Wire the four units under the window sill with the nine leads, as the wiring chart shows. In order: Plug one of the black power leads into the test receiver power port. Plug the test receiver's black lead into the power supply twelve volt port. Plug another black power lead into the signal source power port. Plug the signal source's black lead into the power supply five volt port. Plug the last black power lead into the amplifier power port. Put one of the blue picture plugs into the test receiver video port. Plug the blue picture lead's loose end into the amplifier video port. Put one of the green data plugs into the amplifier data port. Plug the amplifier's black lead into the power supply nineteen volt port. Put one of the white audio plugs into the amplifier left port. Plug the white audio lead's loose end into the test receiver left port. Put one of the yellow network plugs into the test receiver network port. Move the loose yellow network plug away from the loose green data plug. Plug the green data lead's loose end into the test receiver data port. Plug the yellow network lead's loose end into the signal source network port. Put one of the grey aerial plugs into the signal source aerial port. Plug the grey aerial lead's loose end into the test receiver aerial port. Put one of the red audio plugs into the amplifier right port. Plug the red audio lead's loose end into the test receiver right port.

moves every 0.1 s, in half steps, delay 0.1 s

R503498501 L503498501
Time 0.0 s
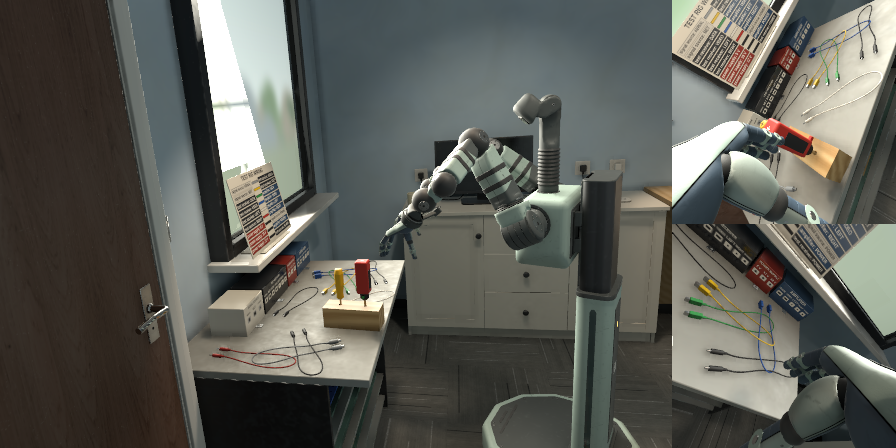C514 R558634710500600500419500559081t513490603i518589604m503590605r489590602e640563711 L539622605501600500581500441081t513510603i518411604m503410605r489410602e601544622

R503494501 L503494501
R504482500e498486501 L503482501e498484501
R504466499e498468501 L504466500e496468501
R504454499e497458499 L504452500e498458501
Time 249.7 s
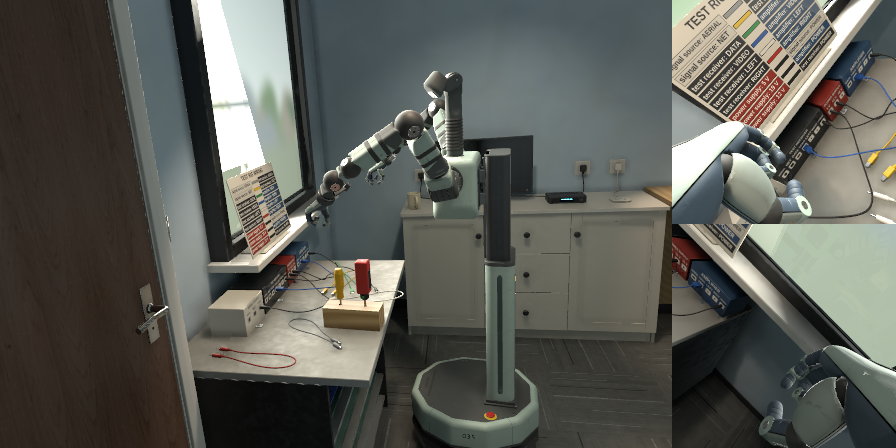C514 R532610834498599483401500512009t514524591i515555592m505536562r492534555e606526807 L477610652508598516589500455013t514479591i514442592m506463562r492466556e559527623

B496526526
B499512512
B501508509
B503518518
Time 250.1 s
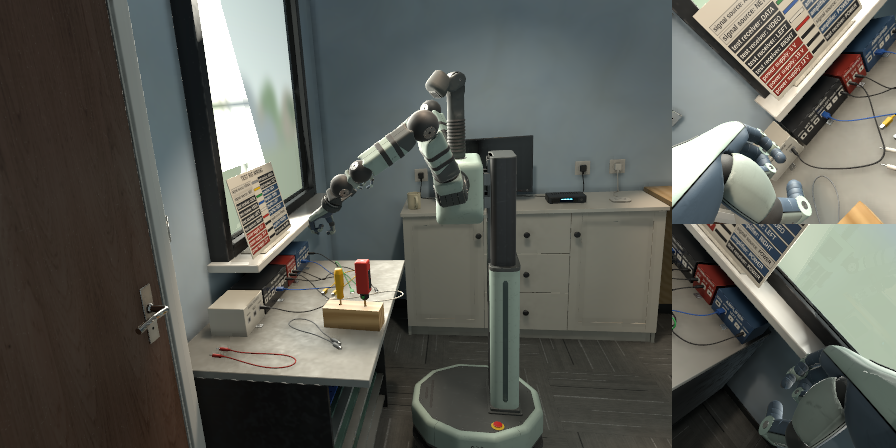C514 R523610818499599483400500505009t514524591i515555592m505536562r492534555e599526799 L481609633507598516592500461013t514479591i514442592m506463562r492466556e562527612

B505532532
B506544543
B506551549
B506553550
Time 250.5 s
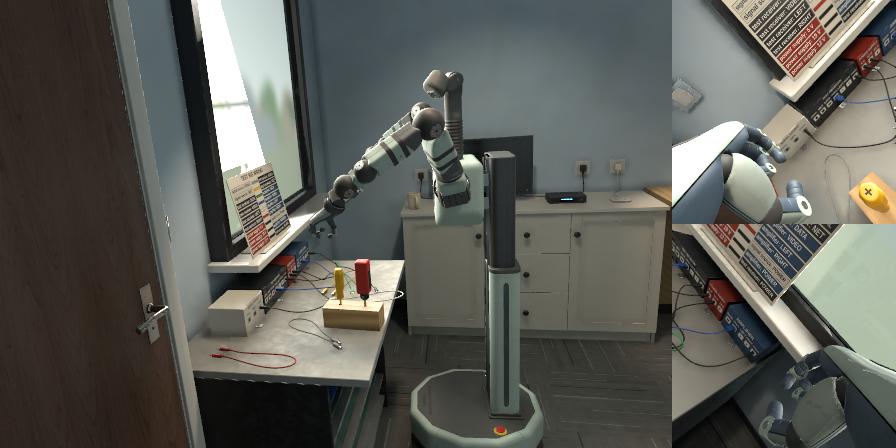C514 R508611800501598482400500497009t514524591i515555592m505536562r492534555e587525785 L483609612505599516595500469013t514479591i514442592m506463562r492466556e565527596

B506548547
B505540539
B504528528
B502514514
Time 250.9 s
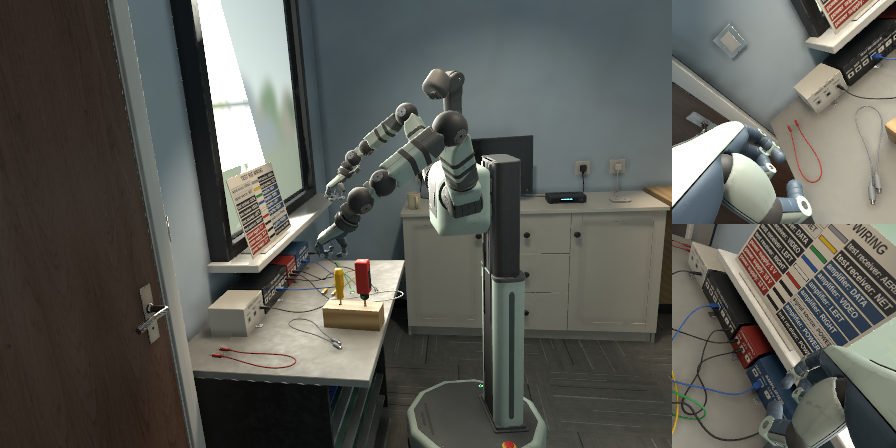C514 R488610760503599483402500482009t514524591i515555592m505536562r492534555e569526760 L490610570503598518599500483013t514479591i514442592m506463562r492466556e574527570

hold
hold
hold
hold
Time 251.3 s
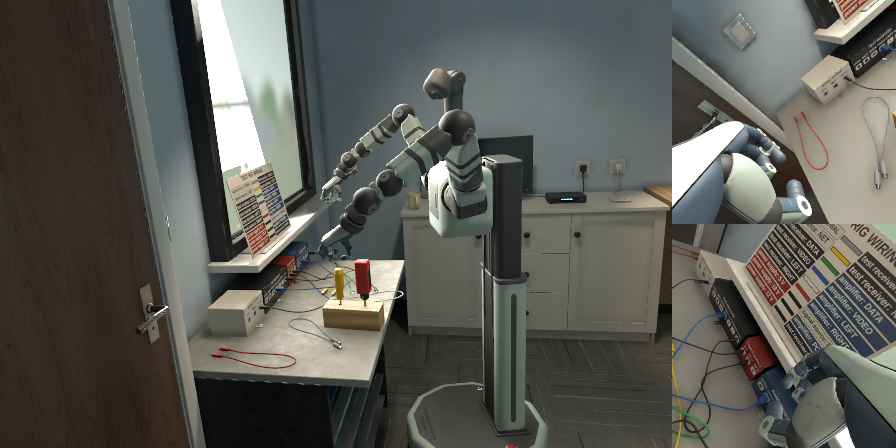C514 R486611756504598483402500480009t514524591i515555592m505536562r492534555e566526755 L492609566503599517599500485013t514479591i514442592m506463562r492466556e576527566

hold
hold
hold
hold
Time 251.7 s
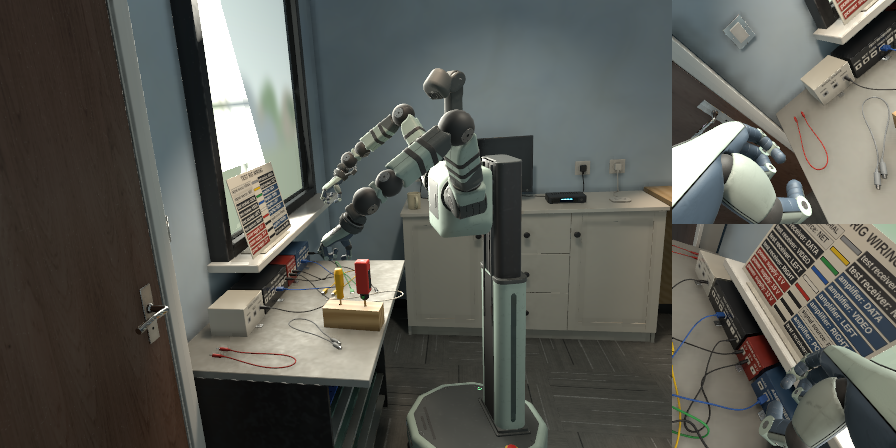C514 R486610755504598483402500480009t514524591i515555592m505536562r492534555e566526755 L492609565503598517599500486013t514479591i514442592m506463562r492466556e575527565

R507512484492502497500
R511524459486506493500
R516542442486508491500
R518560432486508491500
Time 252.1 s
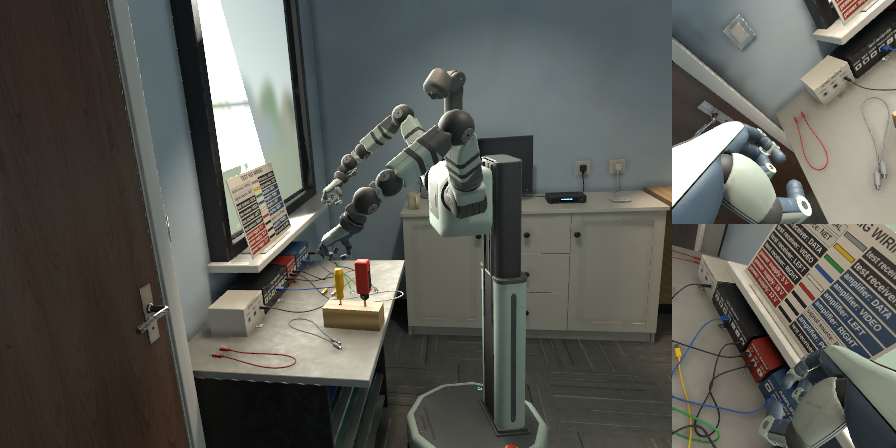C514 R487613751506597477402502482009t514524591i515555592m505536562r492534555e565526756 L492609566503599517599500485013t514479591i514442592m506463562r492466556e575527565

R519570428484506491500
R519572430484506493500
R518572432486506493500
R518574432487504494500
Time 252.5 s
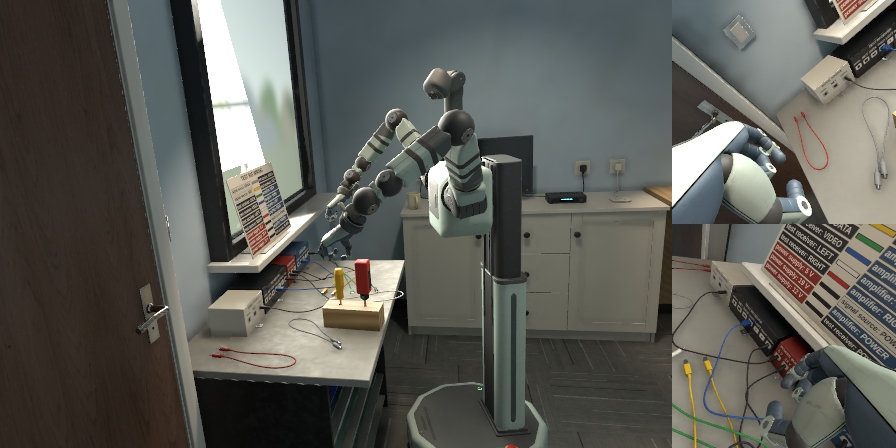C514 R490628735511593466401507487009t514524591i515555592m505536562r492534555e558531757 L492609565503599517599500485013t514479591i514442592m506463562r492466556e575527565

R518578432487504494500
R517578435488506496500
R519580439490506496500
R519584439490504496500
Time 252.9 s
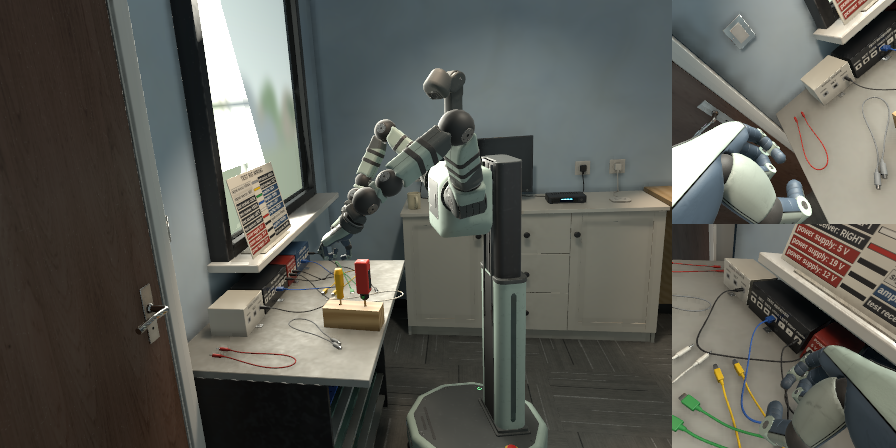C514 R494645720514589457401510489009t514524591i515555592m505536562r492534555e545541758 L492609565503599517599500485013t514479591i514442592m506463562r492466556e575527566

R514582445493502499500
R513580452496502500500
R514576460497502499500
R510566470
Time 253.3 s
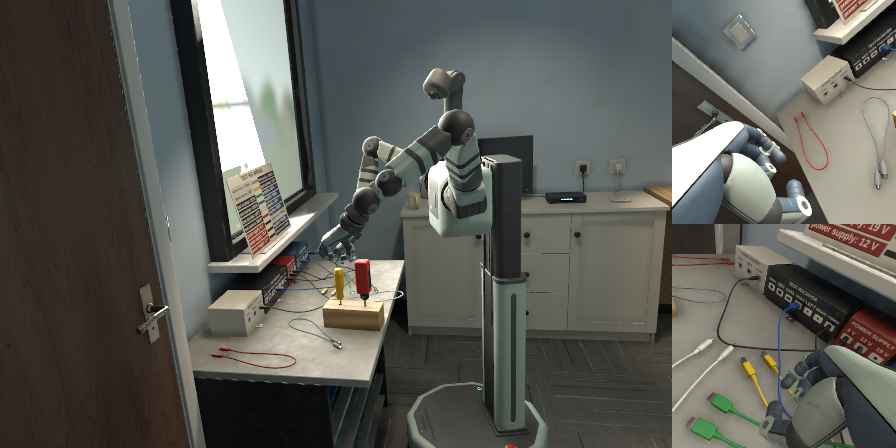C514 R497664707515586452401512491009t514524591i515555592m505536562r492534555e532558756 L492609565503599517599500485013t514479591i514442592m506463562r492466556e576527566

R508554482
R504540490
R503522497
hold
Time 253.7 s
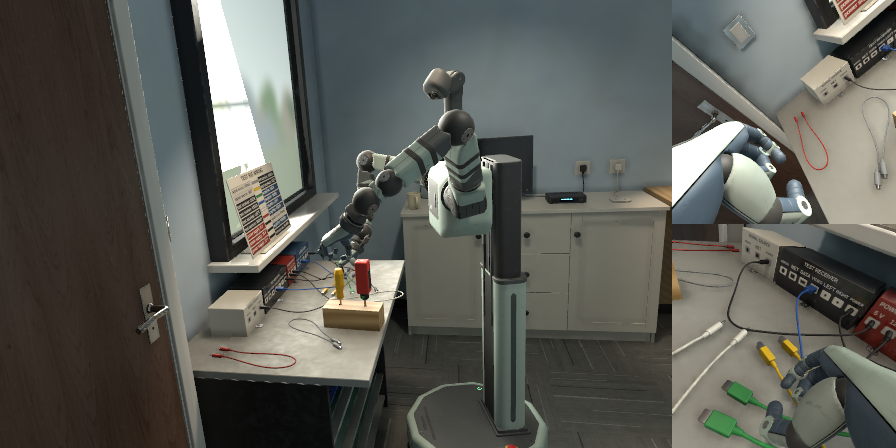C514 R498676702515586451401513491009t514524591i515555592m505536562r492534555e526570753 L492609565503599517599500485013t514479591i514442592m506463562r492466556e576527565

R503500501498500501500
hold
hold
R497512499500500506500t500501500i500498500
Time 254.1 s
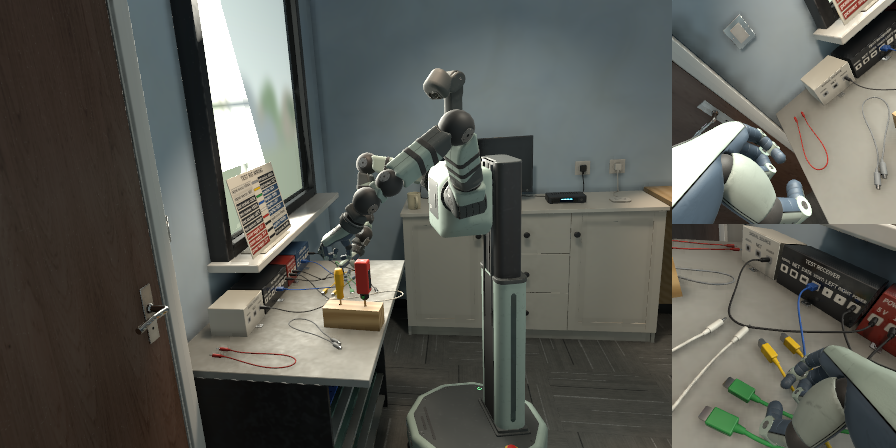C514 R498677702515586451401512491009t514524591i515555592m505536562r492534555e526571753 L492609565503599517599500485013t514479591i514442592m506463562r492466556e576527566

R494524496501498513500t500503499i500497499
R496524495499498513500t500501500i500498500
R499520496499500509500
R503518497500500504500
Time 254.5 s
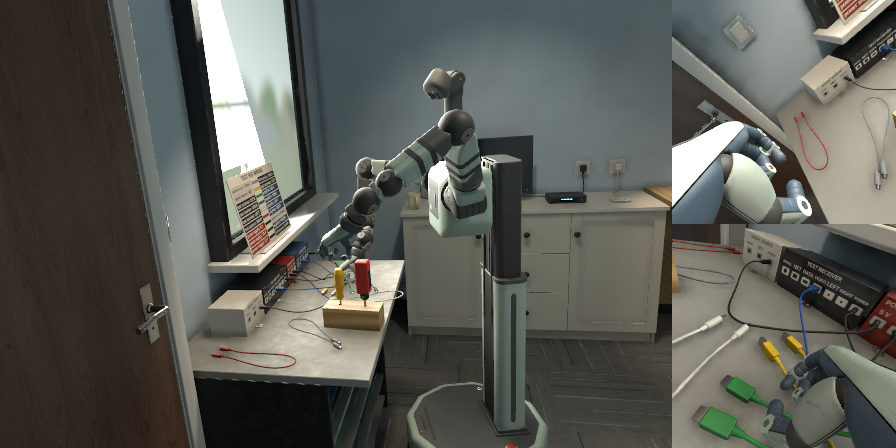C514 R497682701509587451401505490006t514526590i515553592m505536562r492534555e525577753 L492609565503599517599500485013t514479591i514442592m506463562r492466556e576527565

R502516495
R505512491499500503500
R509504486500500504500
R511502485500500504500
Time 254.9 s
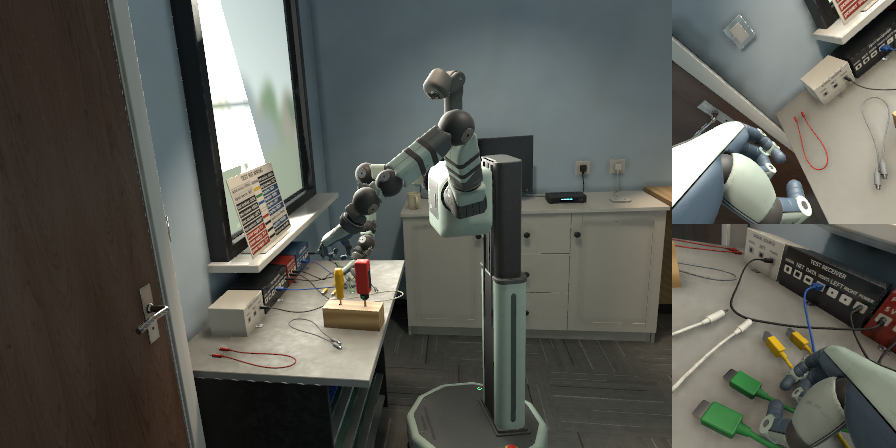C514 R497685699507587450401503490006t514526590i515553592m505536562r492534555e524582752 L492609565503599517599500485013t514479591i514442592m506463562r492466556e576527565

R511500485500500504500
R509500490
hold
hold
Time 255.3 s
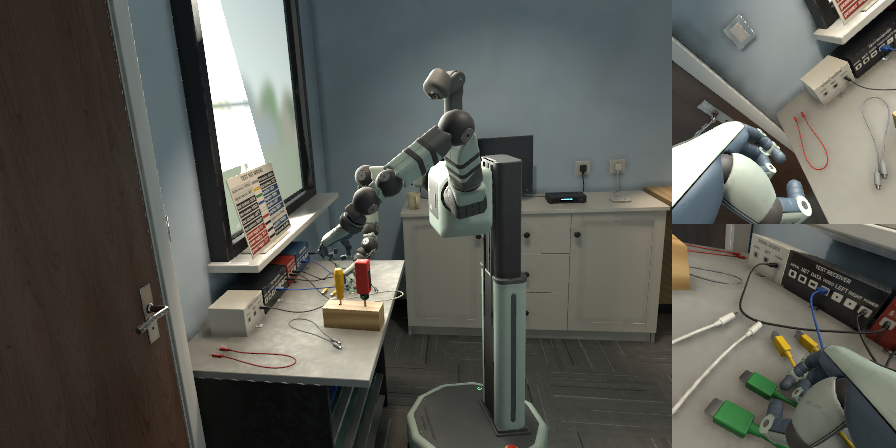C514 R499686696505587451400500490006t514526590i515553592m505536562r492534555e524583751 L492609565503599517599500485013t514479591i514442592m506463562r492466556e576527565

hold
hold
hold
R501502502
R501504502
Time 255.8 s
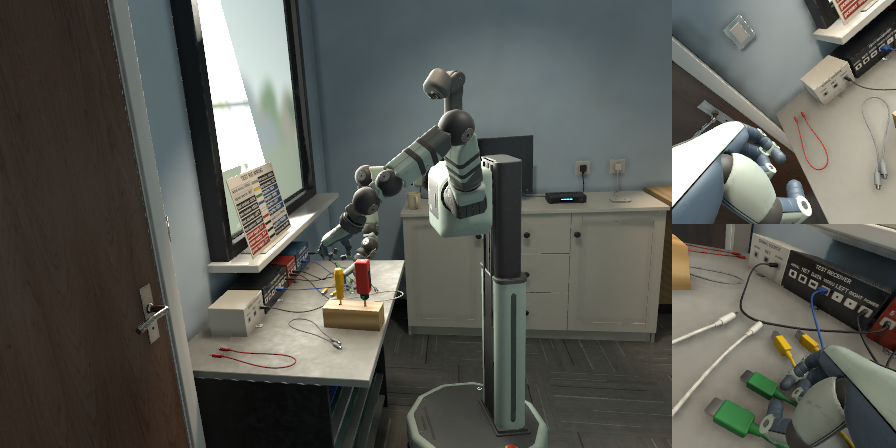C514 R499686696505587451401500490007t514526590i515553592m505536562r492534555e524584751 L492609565503599517599500485013t514479591i514442592m506463562r492466556e576527565

R503504501
R503504501
hold
Rt500502500i500496500
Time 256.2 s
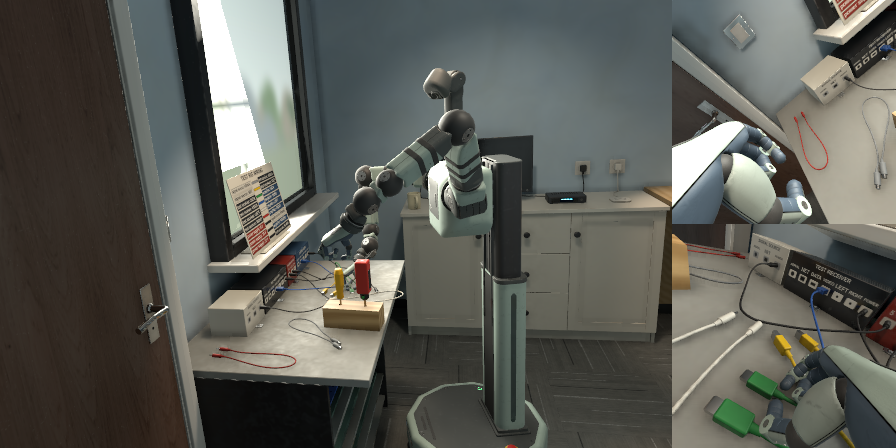C514 R499686696505587451400500490007t514525591i515553592m505536562r492534555e524584751 L492609565503599517599500485013t514479591i514442592m506463562r492466556e575527565

R503504501t500503500i501495500
Rt500504500i501495500
Ri501495500
Rt500503500i501495500
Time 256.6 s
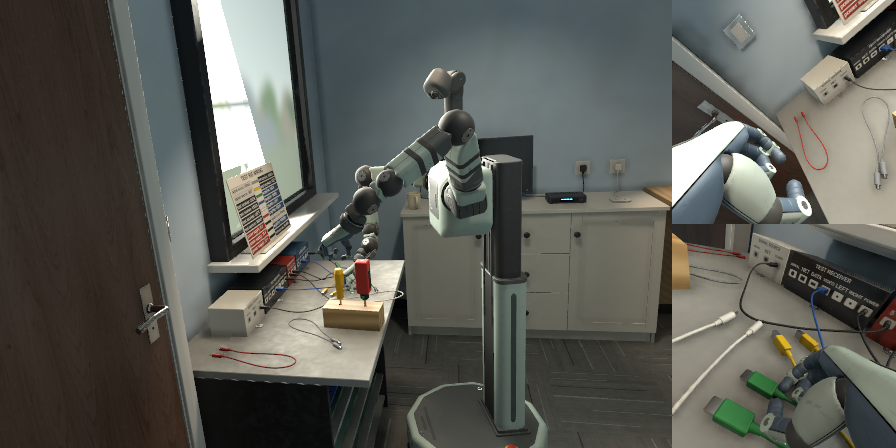C514 R499686696505587451400500490002t515528591i516548592m505536562r492534555e524584751 L492609565503599517599500485013t514479591i514442592m506463562r492466556e575527565

R503504501t499503500i500495499
Rt499504500
Rt500502499
Rt500504498i501495497m500500498r500501498
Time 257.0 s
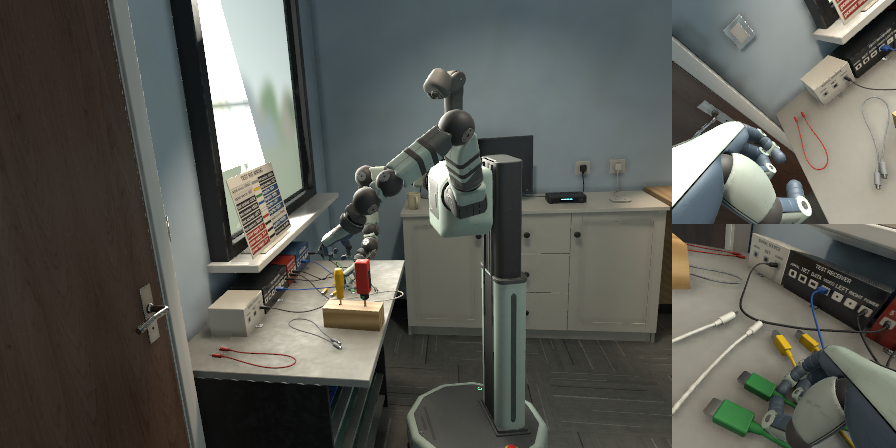C514 R499686696505587451400500490000t515530591i516545592m505536562r492534555e524584751 L492609565503599517599500485013t514479591i514442592m506463562r492466556e575527565

Rt500506497i501493496m500500497r500500497
hold
R503504501m500500497r500500498
Rr500500498
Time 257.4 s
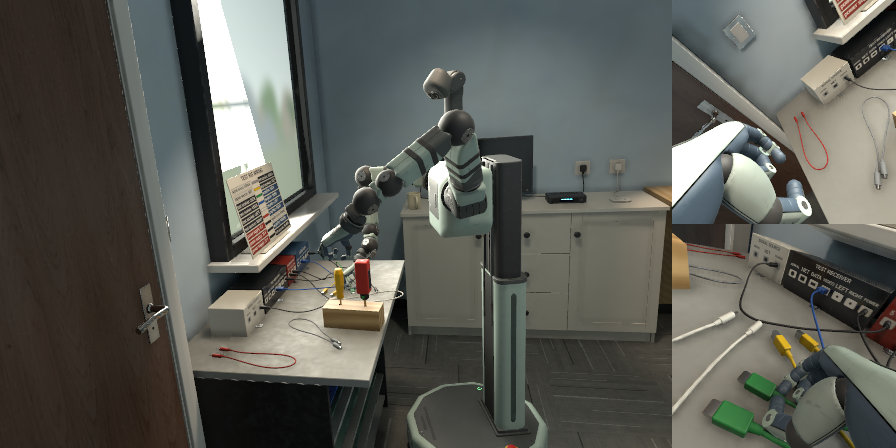C514 R498686696505587451400500490000t515530590i516544592m505536560r492534553e524584751 L492609565503599517599500485013t514479591i514442592m506463562r492466556e575527565

hold
Rm500500497r500500498
hold
hold
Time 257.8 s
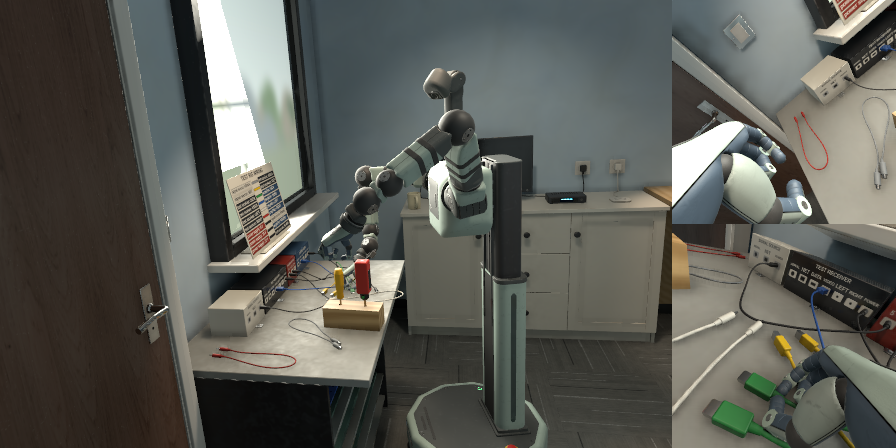C514 R498686696505587451401500490000t515530590i516544592m505537556r492534551e524584751 L492609565503599517599500485013t514479591i514442592m506463562r492466556e575527565

Rm500500498r500500498
hold
hold
Rm500501499r500501498
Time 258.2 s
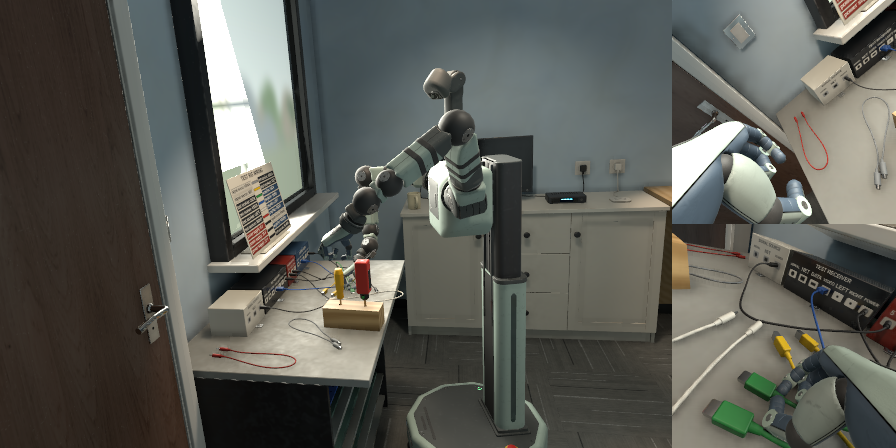C514 R498686696505587451400500490000t515530590i516544592m506537554r492534549e524584751 L492609565503599517599500485013t514479591i514442592m506463562r492466556e575527565

hold
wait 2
R503498501
R503490501m500500499r500501499
R503480501
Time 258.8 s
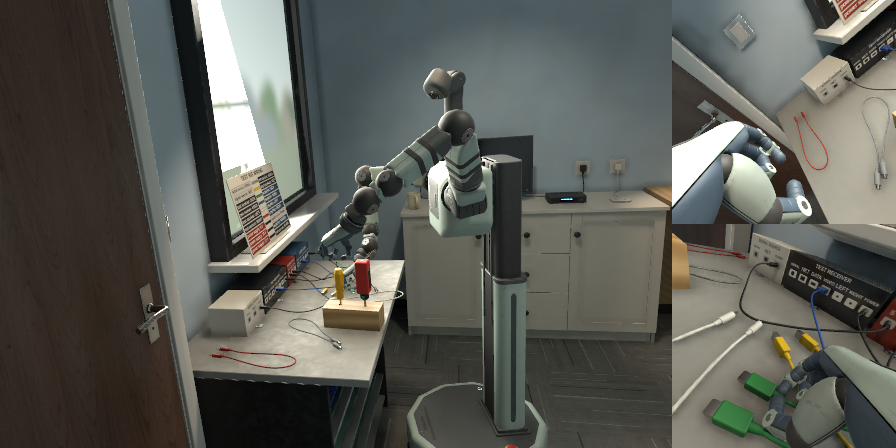C514 R499686696505587451401500490000t515530590i516544592m506538553r491535547e524583751 L492609565503599517599500485013t514479591i514442592m506463562r492466556e576527565

R503470501t500504498i501496498r500501500
R503462501t500503498m500500502r500500501
R503458501r500499502
R503460501m500500503r500499502
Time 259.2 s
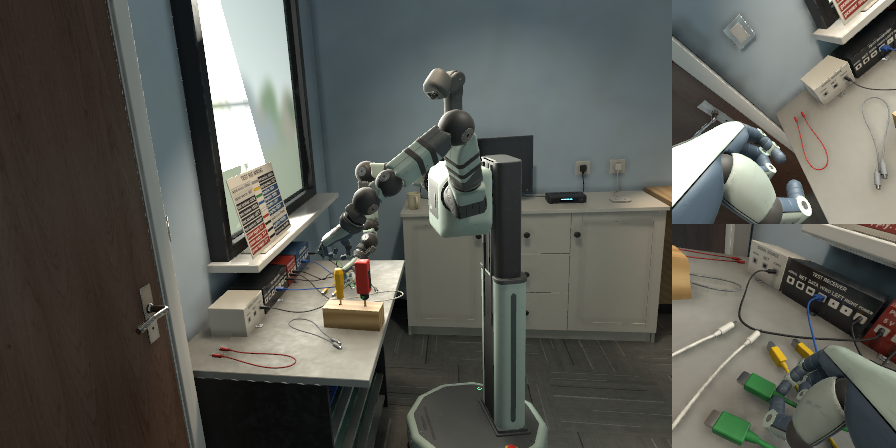C514 R499679696505587451400500490000t515529590i516544592m506537553r491536547e525576752 L492609565503599517599500485013t514479591i514442592m506463562r492466556e576527565

R501466502t500503499
R500480500
R503494501
R503498501
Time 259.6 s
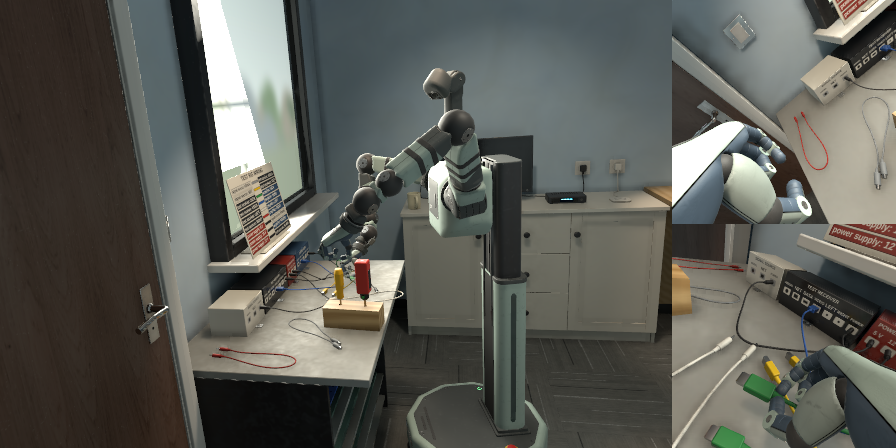C514 R499673696505587451400500490000t514529591i516544592m506537555r491535549e526571753 L492609565503599517599500485013t514479591i514442592m506463562r492466556e576527566

hold
R499496503
R488482507500502500500
R473466513500506500500
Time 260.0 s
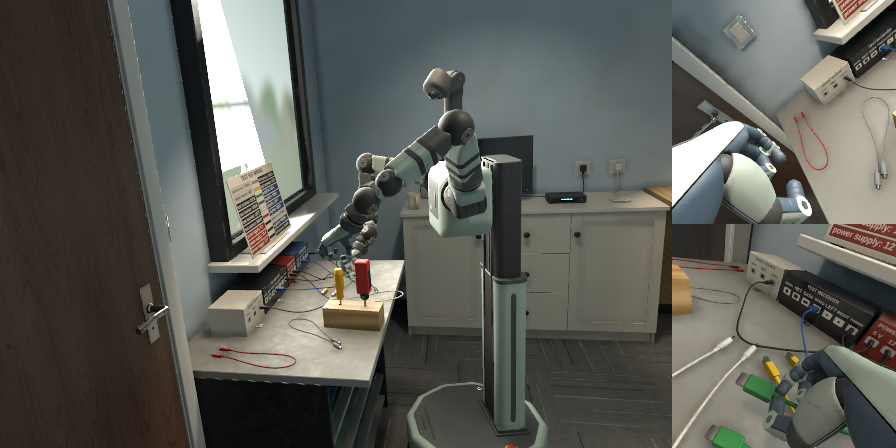C514 R498673696505587451401500490000t514529591i516544592m506537556r491535549e526571753 L492609565503599517599500485013t514479591i514442592m506463562r492466556e576527565

R463454521500520500500
R455450529501534497500
R452458536501546497500
R454466542501556497500
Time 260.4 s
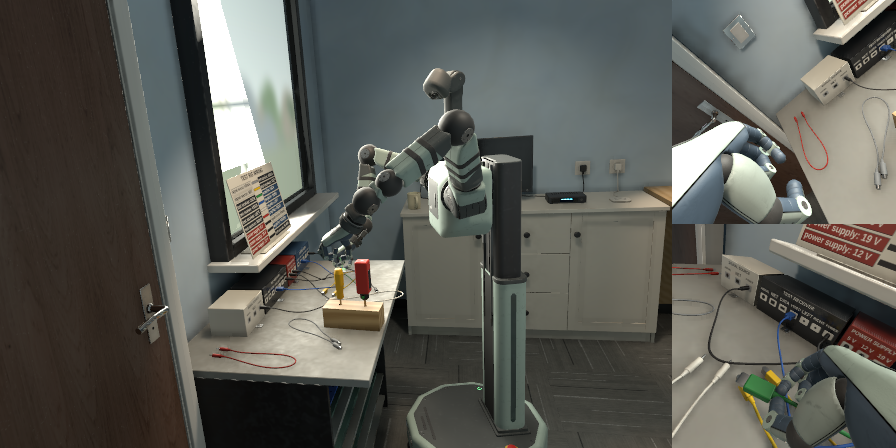C514 R490664701498587450400501505000t514529591i516544592m506537556r491535549e529561753 L492609565503599517599500485013t514479591i514442592m506463562r492466556e576527565

R458476547502564495500t501504498r500500501
R460486546500566494500t501505498
R463494547500566496500i501495497m500500499r500500499
R467500548500566496500t501506497m500500498
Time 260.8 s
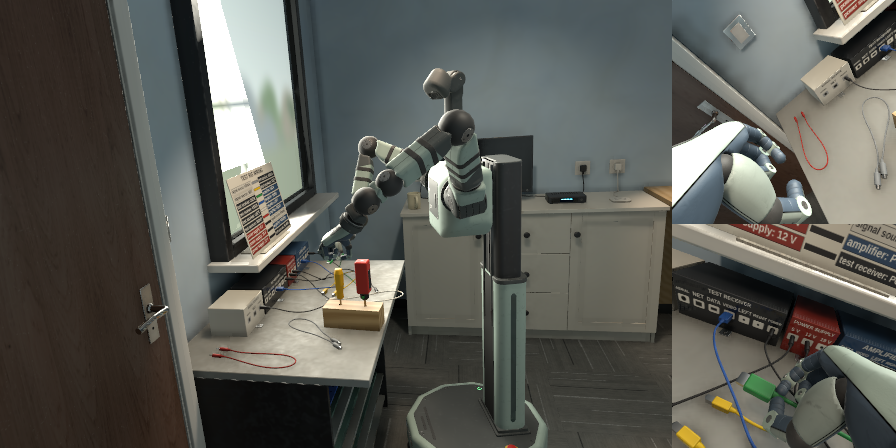C514 R478658712477587457417505555000t514529591i516544592m506537556r491535550e527553743 L492609565503599517599500485013t514479591i514442592m506463562r492466556e576527566

R472504548499566496500t501507497i501494497r500501498
R473510550499568496500i501493496
R473516550499568496500t501508497m500500499r500501499
R475520551499568496500r500500499
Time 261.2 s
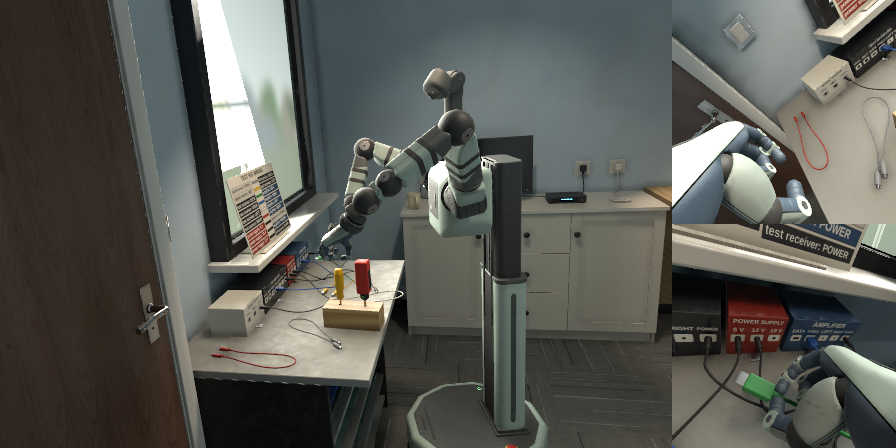C514 R472659722463588470448508585000t514529591i519543592m506537554r491536548e524555736 L492609565503599517599500485013t514479591i514442592m506463562r492466556e576527566

R476524553497566497500t501507497i496496497
R477528555497566497500t502507497i496495497
R476532557497564497500
R476534559495560498500i501493496
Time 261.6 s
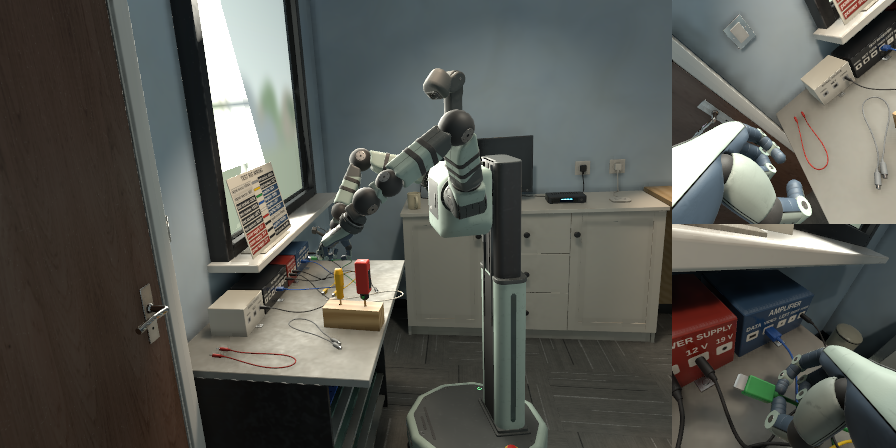C514 R465665736454589492504511599000t513530591i516543592m506537553r491536547e518569729 L492609565503599517599500485013t514479591i514442592m506463562r492466556e576527566

R478534554497544499500
R481532551500526500500
R484526541500512500500
R488520530i501494496
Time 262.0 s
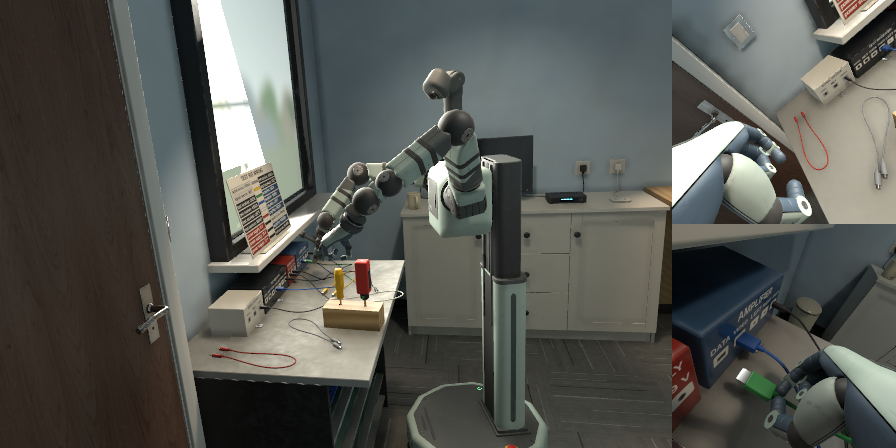C514 R460672747454589503531513594000t513530591i516543592m506537553r491536547e516578727 L492609565503599517599500485013t514479591i514442592m506463562r492466556e576527565

R496512517t502505498i501495498
Rt502504498i501496498m500500501r500500501
Rm500500502r500499502
R503498501
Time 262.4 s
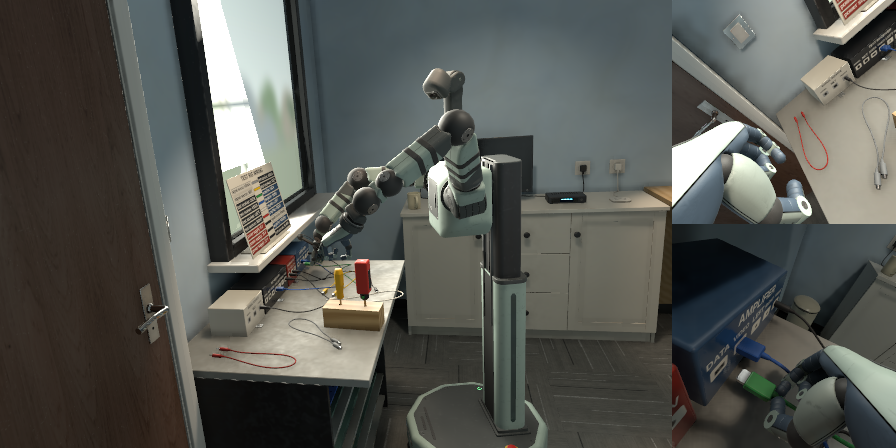C514 R459675751455589504533513594000t514530591i516543592m506537553r491536547e516582728 L492609565503599517599500485013t514479591i514442592m506463562r492466556e576527565

Rm500500502r500499502
hold
hold
hold
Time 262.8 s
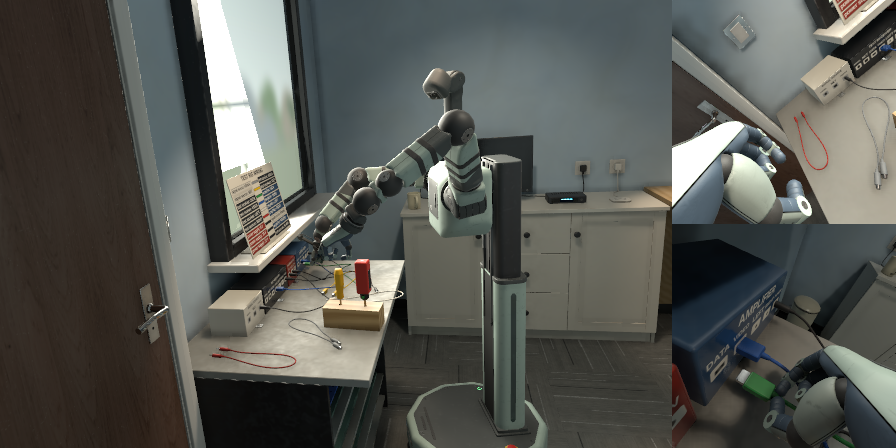C514 R459675751454589504533513594000t514530591i516543592m506537556r492535550e516582728 L492609565503599517599500485013t514479591i514442592m506463562r492466556e576527566

hold
hold
R494502502495500504500
R486504503492500507500
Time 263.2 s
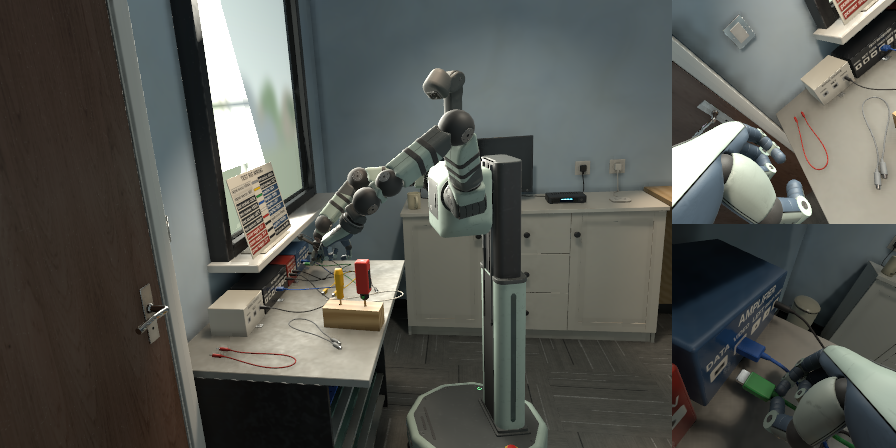C514 R459675751454589504533513594000t514530591i516543592m506537556r492535550e516582728 L492609565503599517599500485013t514479591i514442592m506463562r492466556e576527566

R484504504
R486502503496498501500
R492500501
R499498503
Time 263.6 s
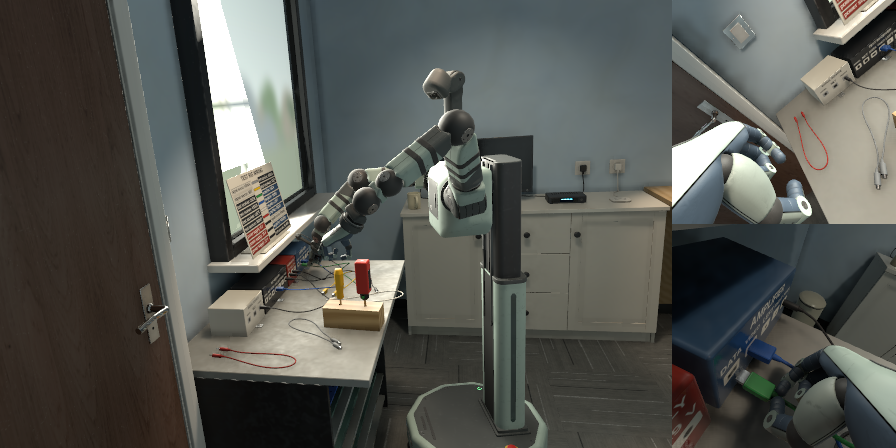C514 R455676751452588500532518593000t514530591i516543592m506537556r492535550e516583729 L492609565503599517599500485013t514479591i514442592m506463562r492466556e576527566

hold
hold
hold
hold
R501498502501500497500
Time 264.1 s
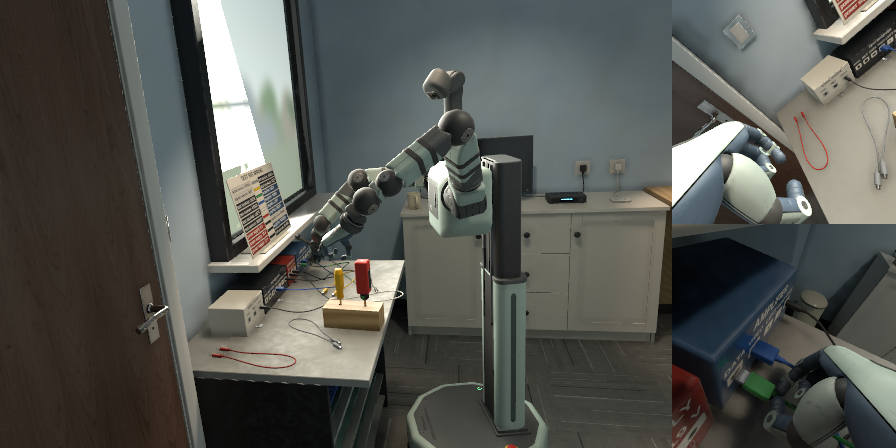C514 R454676751452587499531518593000t514530591i516543592m506537556r492535550e516583729 L492609565503599517599500485013t514479591i514442592m506463562r492466556e576527565

R499498503
R498498501501500497500
R496498501501500497500
R495498504
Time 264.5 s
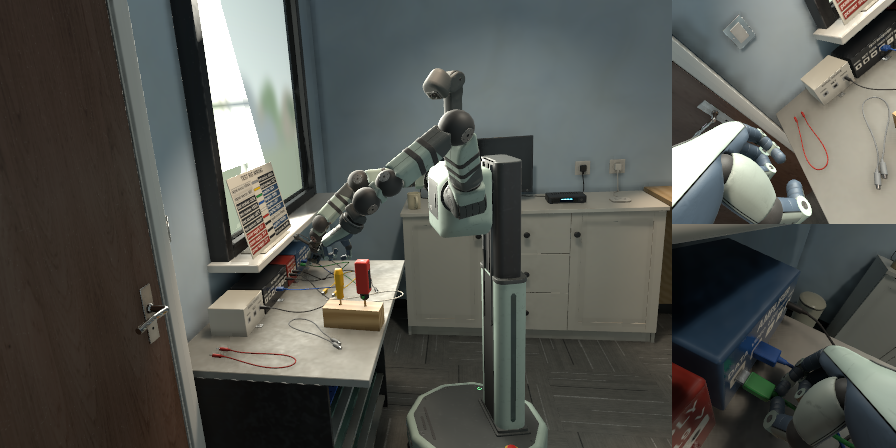C514 R454676751453589500532516593000t514530591i516543592m506537556r492535550e516584728 L492609565503599517599500485013t514479591i514442592m506463562r492466556e576527565

R495498504
R496498501500500500500
Rt502506498i501495497
Rt502506497i501494496m500500499r500501499
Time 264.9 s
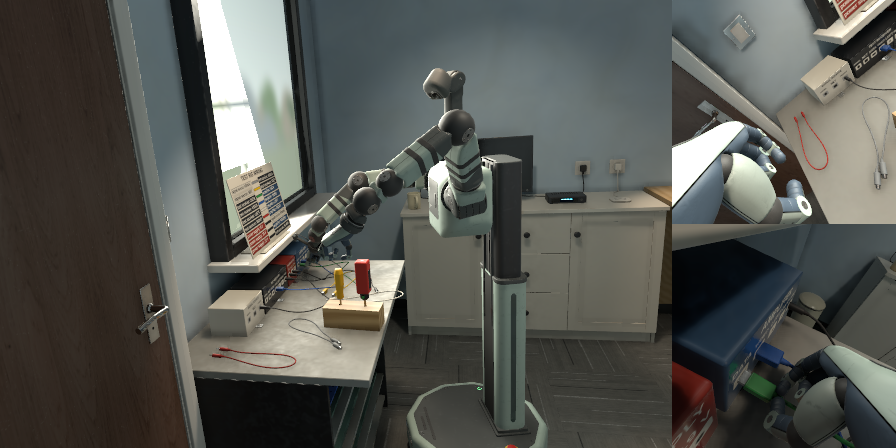C514 R453676751454589500532516593000t513530591i516543592m506537556r492535550e516586726 L492609565503599517599500485013t514479591i514442592m506463562r492466556e576527566

Rt502507497m500500498r500501498
Rt502509496i501492495
R499498503501500504500t502511494i501489493
R499496503501502508500m500500499r500500499
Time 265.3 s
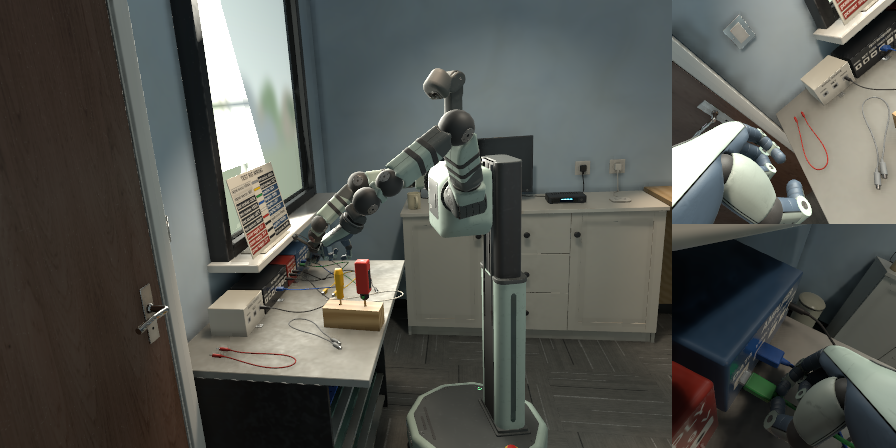C514 R453676752454589501532516593000t513530591i516543592m506537554r491536548e516586726 L492609565503599517599500485013t514479591i514442592m506463562r492466556e576527565

R500496504502502510500t503511494
R500494504502502510500
R499494503502502510500
R498494501504502509500
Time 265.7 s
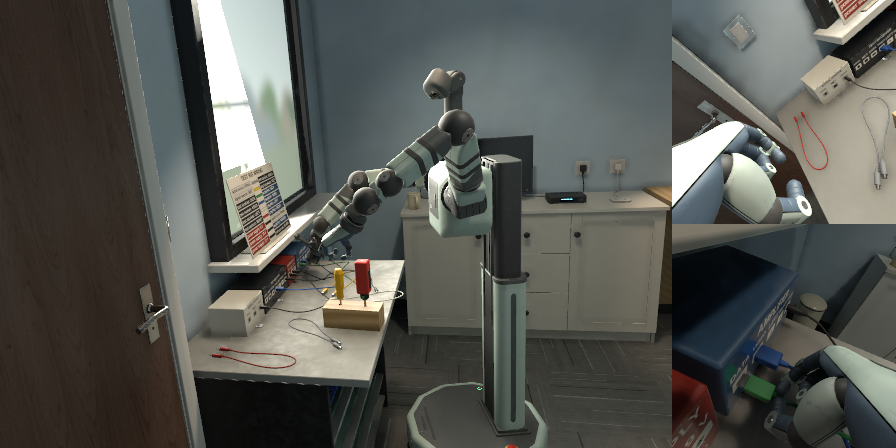C514 R453675752448585503532516593000t513530591i516543592m506537553r492536547e516585727 L492609565503599517599500485013t514479591i514442592m506463562r492466556e576527565

R498494501503502507500
R496494501501502508500
R493494503
R489494504501500504500
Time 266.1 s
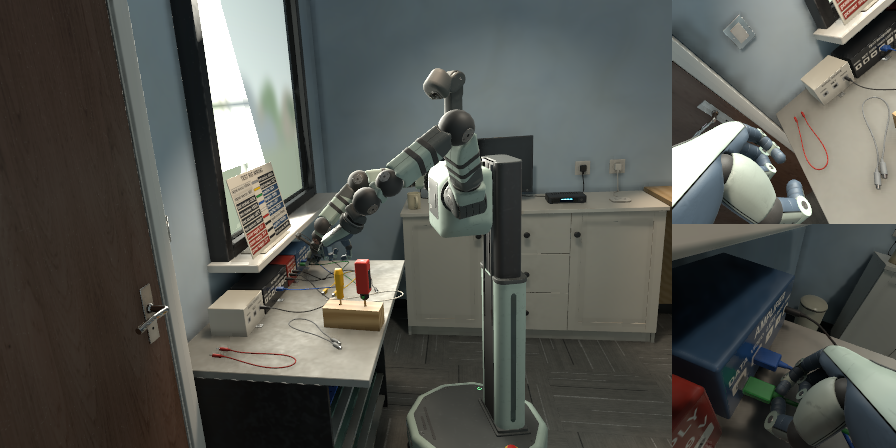C514 R453675752445583505533516593000t513530591i516544592m506537553r492536547e516585727 L492609565503599517599500485013t514479591i514442592m506463562r492466556e576527565

R484494504
R480492504
R480492504
R478492504
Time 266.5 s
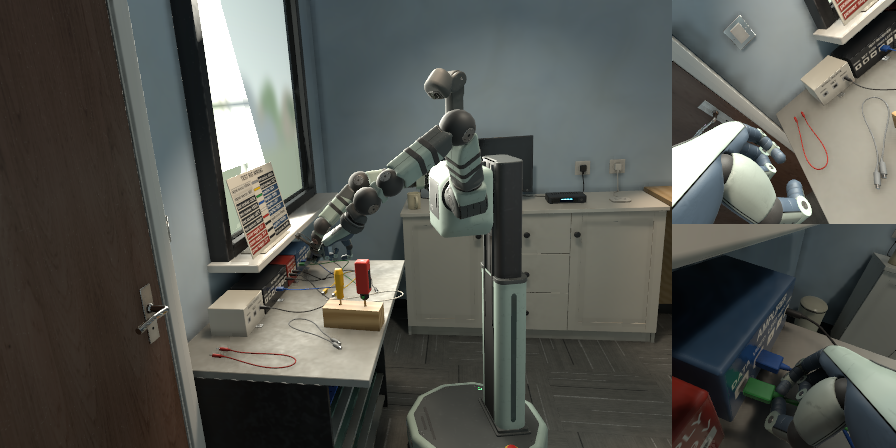C514 R452675752444583506533516593000t513530591i516544592m506537553r492536547e516586727 L492609565502599517599500485013t514479591i514442592m506463562r492466556e575527566

R480494504
R478490504
R476490505
hold
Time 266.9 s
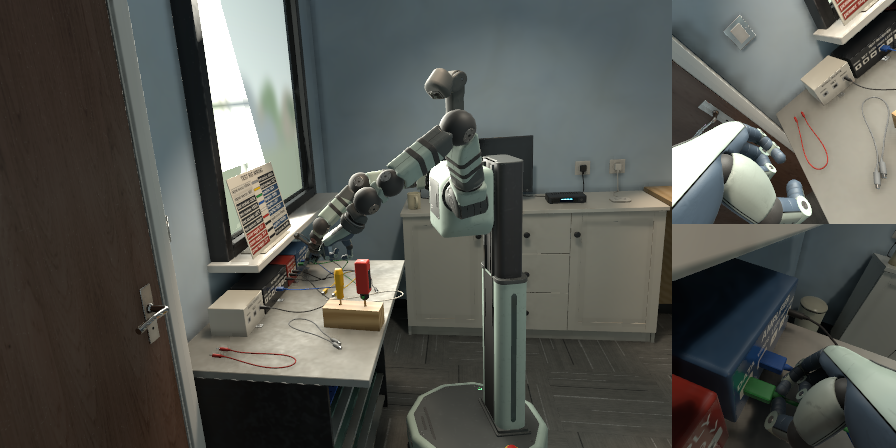C514 R451675752445583506533516593000t513530591i516544592m506537553r492536547e516587726 L492609565502598517599500485013t514479591i514442592m506463562r492466556e575527565

hold
R489494504
R497498503i502489493
R499498503t503507496i501494495m500500501r500500501
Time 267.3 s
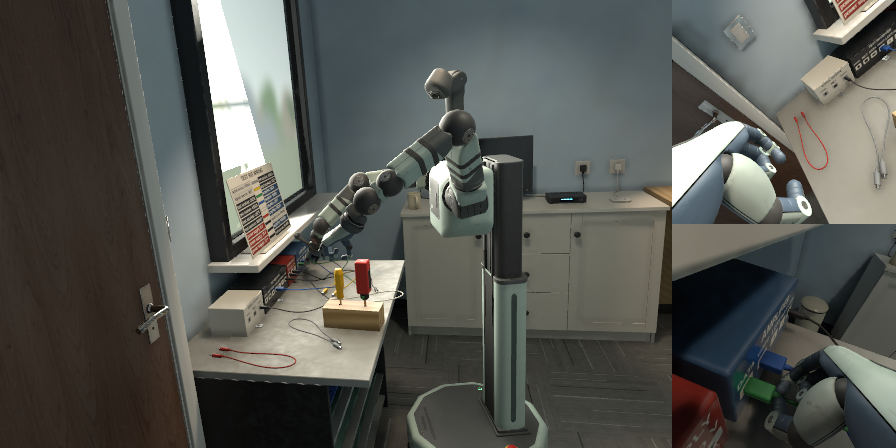C514 R451675752444583506533516593000t513530591i516544592m506537553r492536547e516586726 L492609565503599517599500485013t514479591i514442592m506463562r492466556e575527565

Rt502500498i499503498m500500505r500499504
Rt502494500i499510499m500499507r500498508
Rt502493501i499511500m500499505
Ri499510501m500500502
